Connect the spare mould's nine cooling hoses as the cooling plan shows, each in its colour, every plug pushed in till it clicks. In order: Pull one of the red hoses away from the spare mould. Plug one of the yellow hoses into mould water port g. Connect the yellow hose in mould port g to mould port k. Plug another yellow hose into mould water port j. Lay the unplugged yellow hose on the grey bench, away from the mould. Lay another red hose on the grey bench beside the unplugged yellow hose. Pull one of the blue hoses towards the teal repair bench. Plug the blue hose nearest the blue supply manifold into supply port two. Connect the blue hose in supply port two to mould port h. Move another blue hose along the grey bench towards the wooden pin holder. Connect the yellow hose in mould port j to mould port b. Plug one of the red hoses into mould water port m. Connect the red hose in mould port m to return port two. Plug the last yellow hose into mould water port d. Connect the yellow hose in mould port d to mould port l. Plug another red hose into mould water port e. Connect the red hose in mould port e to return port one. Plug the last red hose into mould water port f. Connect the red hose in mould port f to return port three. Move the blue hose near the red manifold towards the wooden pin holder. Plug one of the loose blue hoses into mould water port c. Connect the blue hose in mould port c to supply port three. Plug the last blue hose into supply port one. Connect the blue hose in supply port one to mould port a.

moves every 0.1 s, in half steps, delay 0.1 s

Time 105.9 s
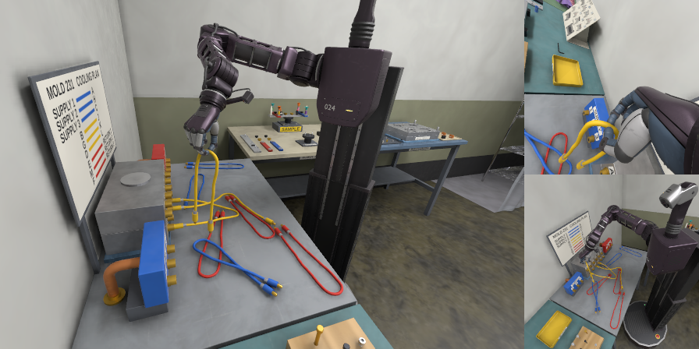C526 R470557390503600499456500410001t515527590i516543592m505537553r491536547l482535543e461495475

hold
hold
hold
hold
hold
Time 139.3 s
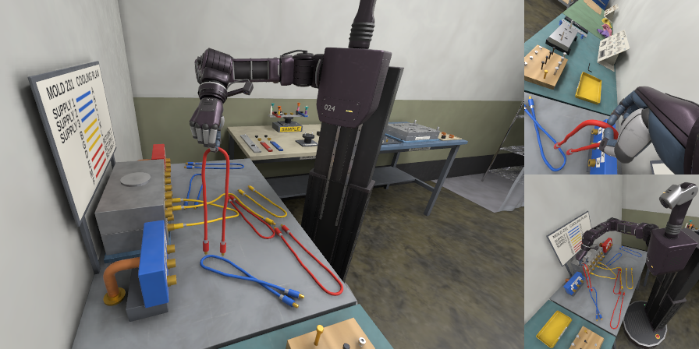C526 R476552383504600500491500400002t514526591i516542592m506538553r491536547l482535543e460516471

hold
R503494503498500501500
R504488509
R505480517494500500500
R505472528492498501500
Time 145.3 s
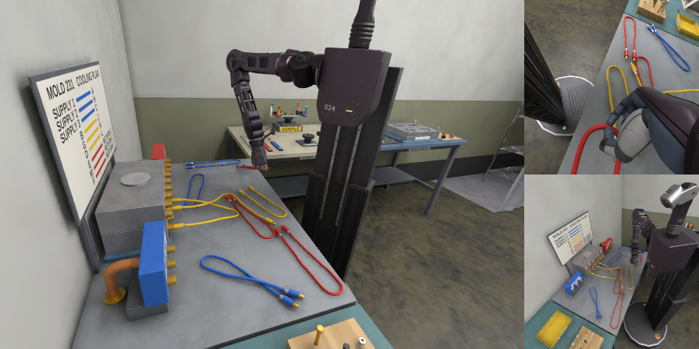C526 R511617496521591537511535407002t514526591i516542592m506538553r491536547l482535543e477512529

R523558467490496513500e466572428
R527562465486496514500e486582445
R527560467486496512500e502580462
R522548474486496512500e510564478
R516538482488498512500e513548490
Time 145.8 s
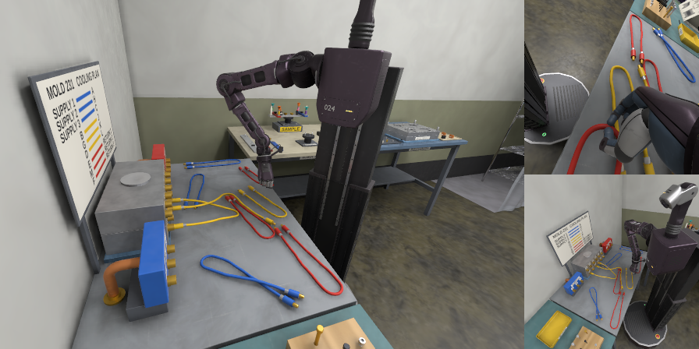C526 R517633487509596528512527404001t514526591i516542592m506538553r491536547l482535543e470532513

R512530486491498510500e512538493
R507520491495498509500
R504512494
R503506497499500503500
hold
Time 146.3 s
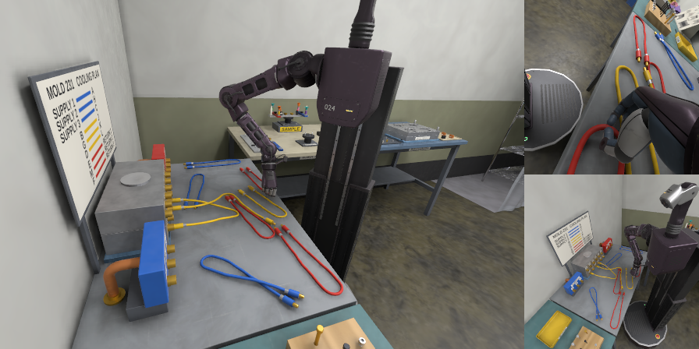C526 R519640484501598521512521403001t514526591i516542592m506538553r491536547l482535543e473542511

hold
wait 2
R499500498
R498500496
hold
hold
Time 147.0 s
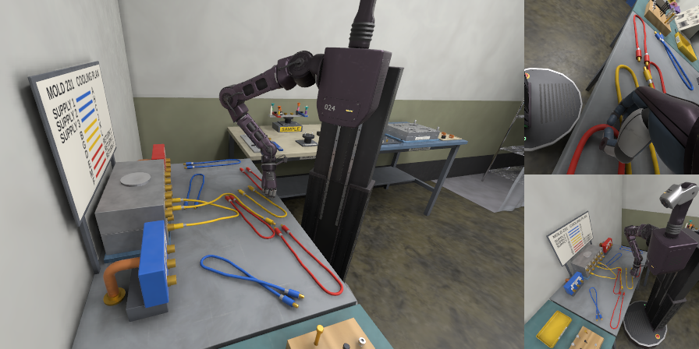C526 R519640484501598521512521403001t514526591i516542592m506538553r491536547l482535543e473542511

hold
Rt501510495i502491493m500500501r500500501l500500501
Rt500503498i500502497m500499504l500500502
Rt500496500i498513499m500499507r500499504l501498506
R501498497t500493501i498516500m500499508r500498507l500498504
Rt500492502i498515501
R501496497t500496500i499507500l500500501
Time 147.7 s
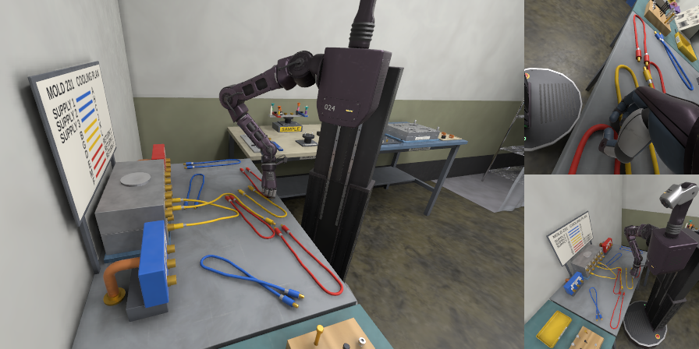C526 R519640484501598521512521403009t514524590i515552591m506537559r492535551l482533547e473542511

R500486496r500500502l501500501
R499474492
R486454486i500499500l500500501
R468438481l500500502
R449430476
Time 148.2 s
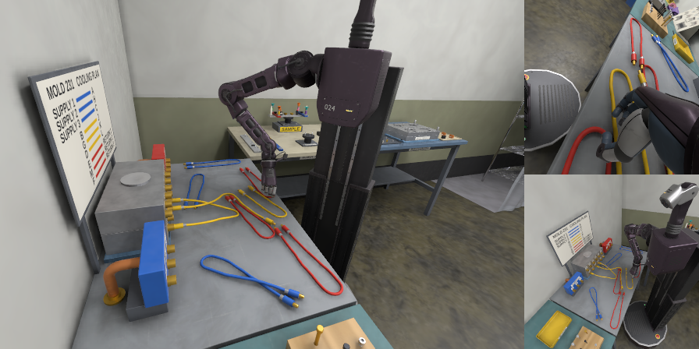C526 R518634482501598521511521403016t514520590i514559591m506536562r492534555l482533548e472537513

R432430472
R423430471
R422428470
R425428471
R427430470
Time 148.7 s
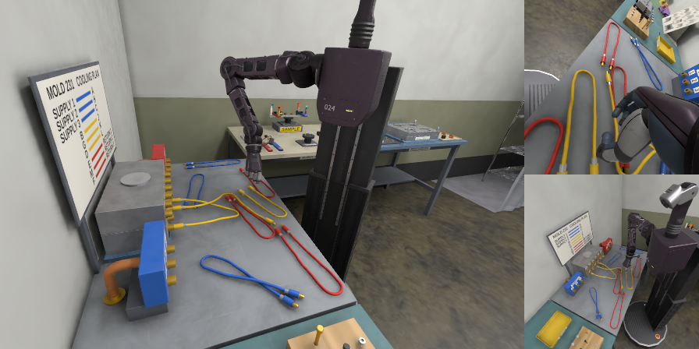C526 R500616476501598521511521403016t514520590i514558591m506536562r492534555l482533550e473516524

R438442476
R453456481
R475474487
hold
R502500499
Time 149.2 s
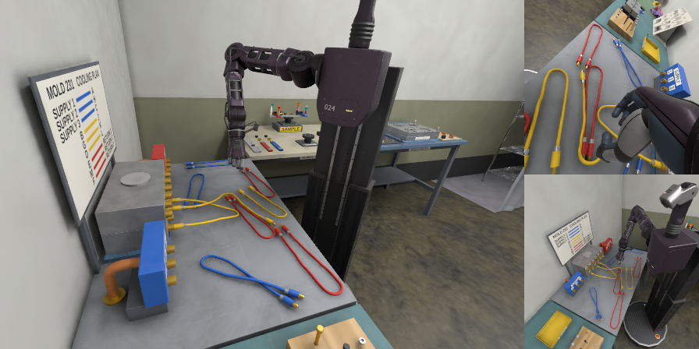C526 R485602470501598521512521403016t514520590i514558591m506536562r492534555l482533550e476505528

hold
hold
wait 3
R504502498
hold
hold
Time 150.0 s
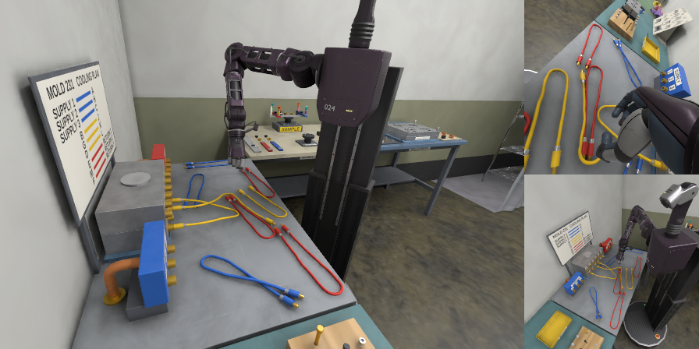C526 R485602471501598521511521403016t514520590i514558591m506536562r492534555l482533550e476506528

hold
B504502500
B516506500
B530511500
B541515500
B544517500
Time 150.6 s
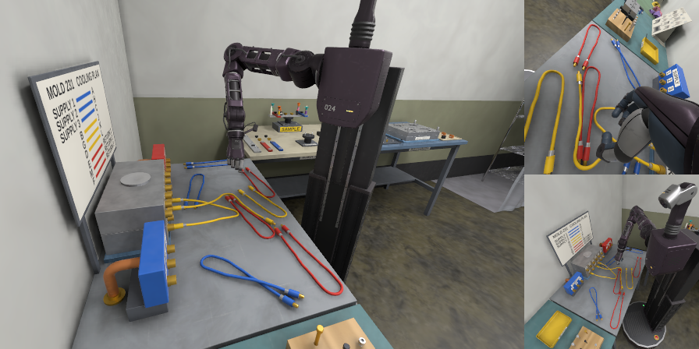C526 R484602465501598520511520403016t514520590i514558591m506536562r492534555l482533550e475506521

B539515499
B527510499
hold
hold
hold
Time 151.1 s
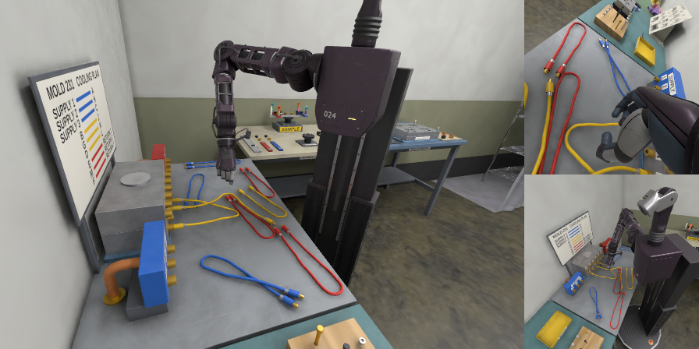C526 R479602445501598522511521403016t514520590i514558591m506536562r492534555l482533550e471505504

hold
hold
hold
hold
hold
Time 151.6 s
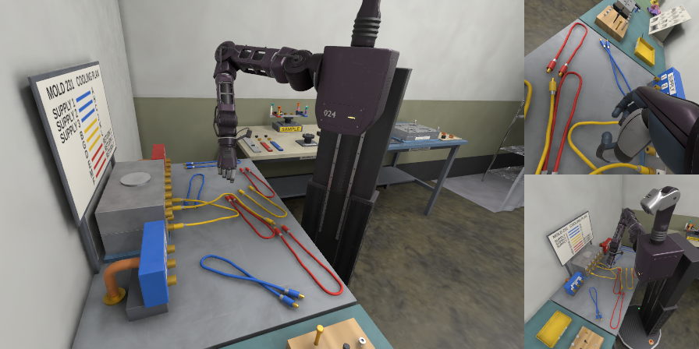C526 R479602447501598521511521403016t514520590i514558591m506536562r492534555l482533550e471506505

hold
hold
R501502493t500501500i500499500
R496510474500494500500t500502500i500498500
R486520450498488501500t501505499i501495499m500500499r500500499l500500499
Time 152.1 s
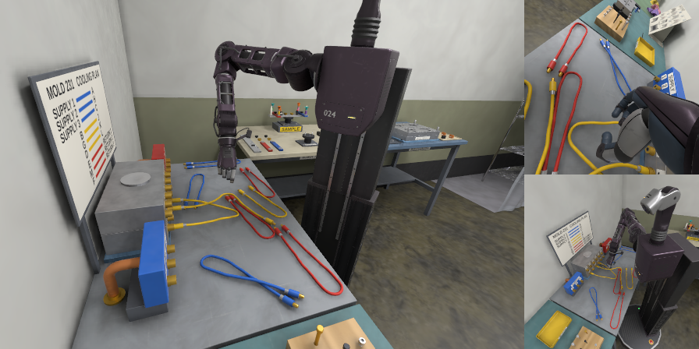C526 R479602447501598521511521403015t514520590i514558591m506536562r492534555l482533550e470506505

R477532423497482499500t500502500i500498500m500500501r500500501l501500500
R470536402497476499500t501505498i501495498m500500499r500500499l500500499
R467536390497474499500t500499501i500501501m500500501r500500501l500500501
R467536390496474500500
R469536389496472500500
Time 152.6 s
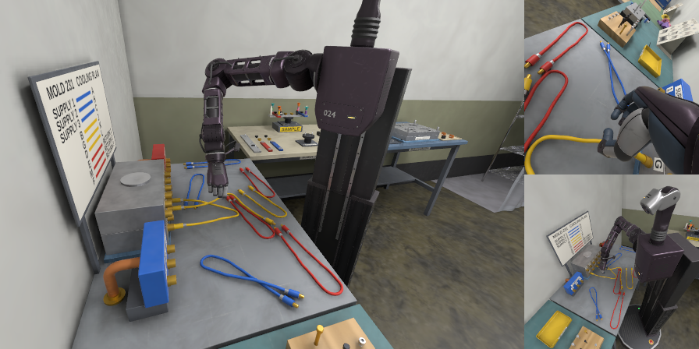C526 R472611426498598519528519406008t515525589i515553590m506536561r492534555l482533550e463522491

R468536392496472502500
R469534394498474501500e492556397
R470538398497476499500e499552394
R473542409496478500500
R477548425496482502500
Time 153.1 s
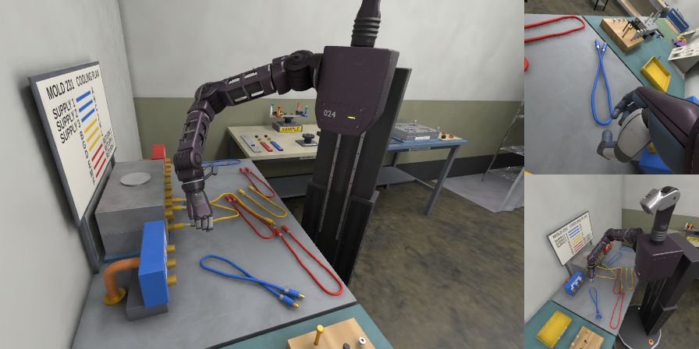C526 R463621398496599516551515415012t514522591i515556592m506536562r492534556l482533551e459539465

R485546448498486501500
R492538471499492503500
R495524489
hold
hold
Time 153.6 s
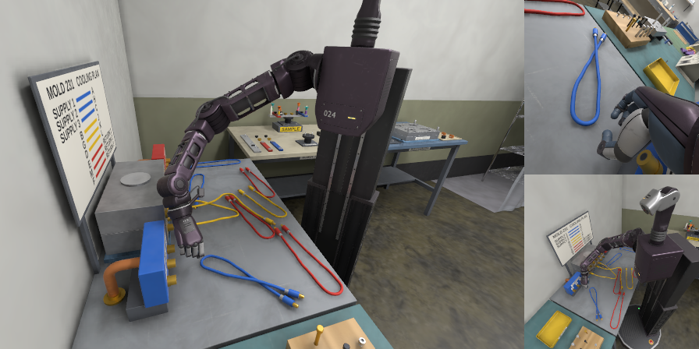C526 R459631385495599514560514421012t514522591i515556592m506536562r492534556l482533551e464549448

hold
R503498501500500500500
R503500501500498500500
R509508505500494500500
R515518511500488500500
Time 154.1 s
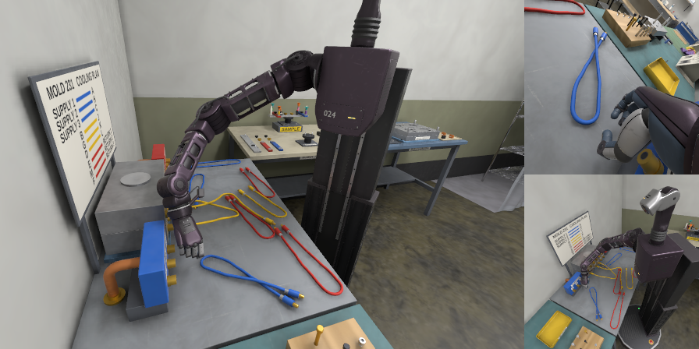C526 R459631385494599513560514421012t514522591i515556592m506536562r492534556l482533551e464549448

R524528520500480500500
R530534524500478500500
R523536519500482500500
R514534512500490500500
R506526504
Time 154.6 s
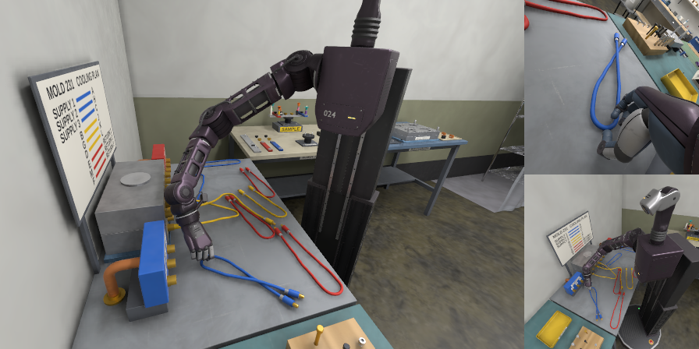C526 R464639390493599512571514431012t514522591i515556592m506536562r492534556l482533551e467554448

R504518500
R502510499
hold
hold
Ri499502501
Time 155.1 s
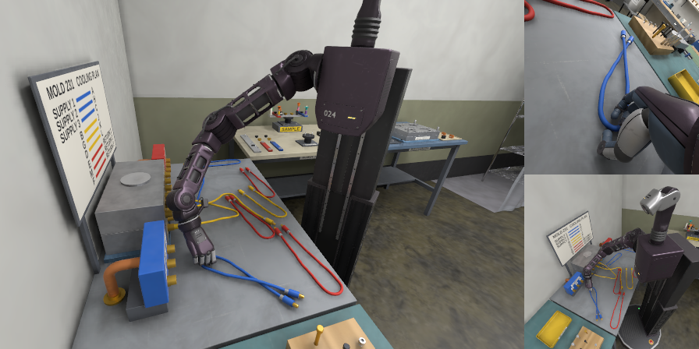C526 R465643390493599512573513433011t514522591i515555591m506536562r492534556l482533551e469556447

Rt500505500i500496501
hold
Ri500495500
Rt500503499i501495500
Ri501495500
Ri501496501
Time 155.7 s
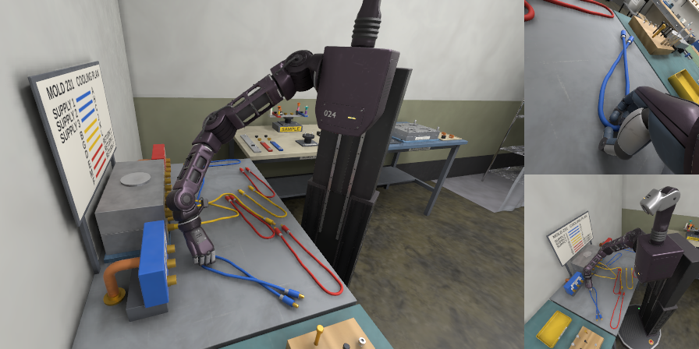C526 R465643390493599512573514433004t515527591i515550591m506536562r492534556l482533551e469556447

Rt500496500i500496500
Ri500496500
Rt500497500i500495499
Ri501496499
Ri501496499
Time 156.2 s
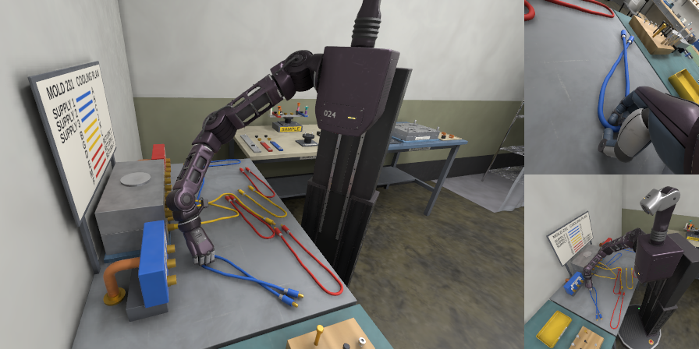C526 R465643390492599512572514433003t514525590i516543591m506536562r492534556l482533551e469556447

Rt500502499i500499499l500500499
Rt501507498i501495497m500500498r500500498l500500498
Rt501511496i502492494m500500497l501500498
R502496499t501511495i502490493r500500497l501500498
R503486501t501511495m500500497l501501498
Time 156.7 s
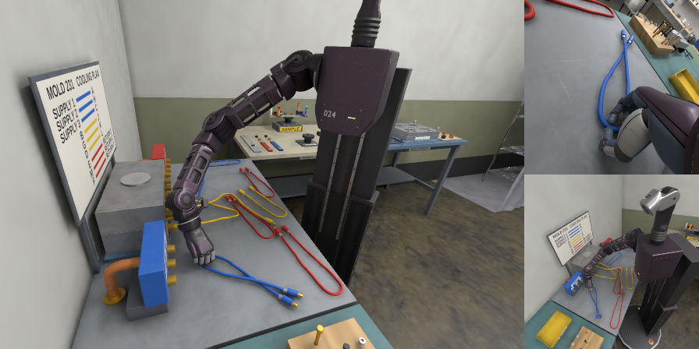C526 R465644390492599512572514432001t515526590i517542591m506537561r492534555l482533549e469556447

R503472501t501511495i502489493m500500497r500500498
R502454499r500500498l500500498
R502438499m500500497r500500498l500500498e472460522
R503416501497500497500t501512494i502489492r500500498e466446532
R503398501496500495500m500500497r500500498l500500498e469444539
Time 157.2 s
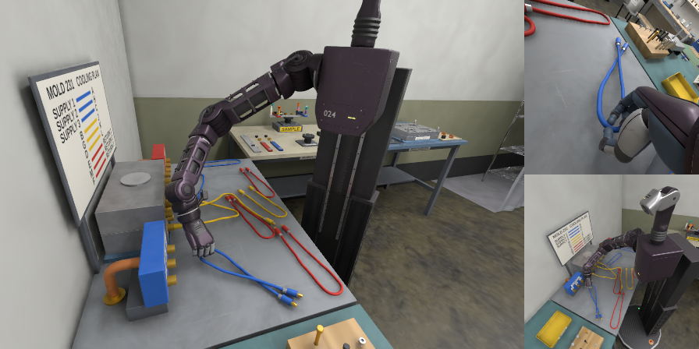C526 R465634390492599512572514432001t515526591i516542592m506537557r492534551l482534546e465551451

R501388502495498493500r500500498e473446539
R501386502495500493500m500501498r500500498l500501498
R502384499495500493500r500501498
R502384499497500493500
R502388499497500493500l500501499
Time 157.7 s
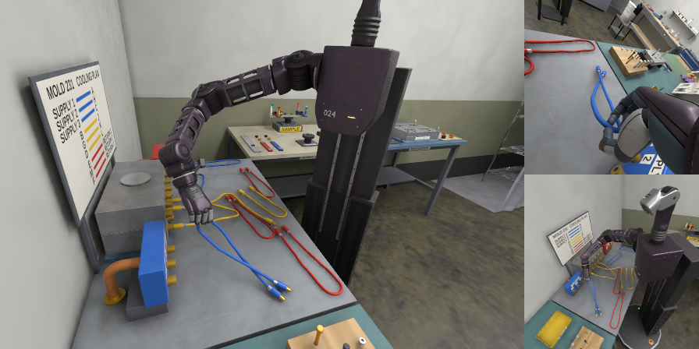C526 R465606390496600507573507432001t515526591i516542592m506537553r492534548l482534544e458536461

R502386499495500493500r500501499
R509388496496500495500
R521394489496500495500e492462508
R548416476r499501500e493472488
R574438460e495488472
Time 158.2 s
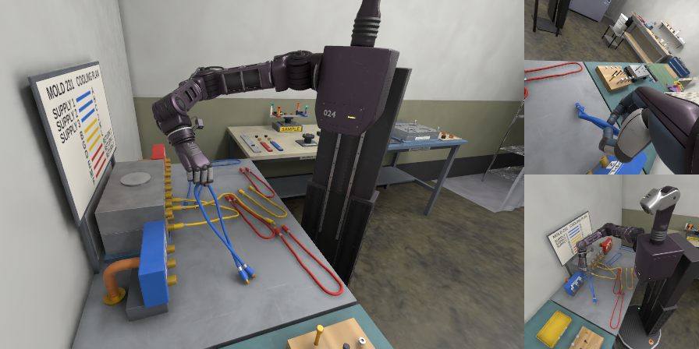C526 R467576389501600503573501432001t515526591i516542592m506538553r492535547l482535543e456525466

R588458452e496496454
R594470450e497498447
R587482455
R577484461
R555466475
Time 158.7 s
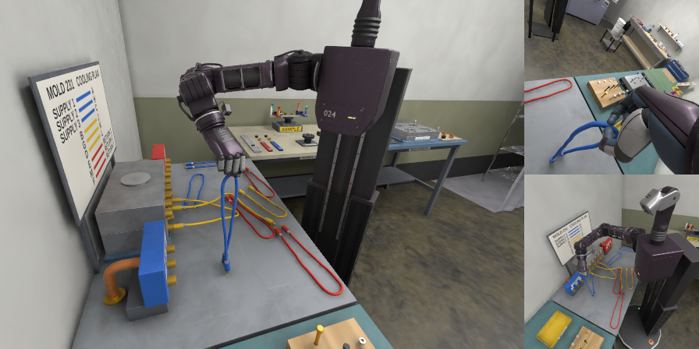C526 R488565378502600503573501432001t515526591i516542592m506538553r491536547l482535543e455524455

R533444486
R515440494
R507452497
R504472500499500498500
hold
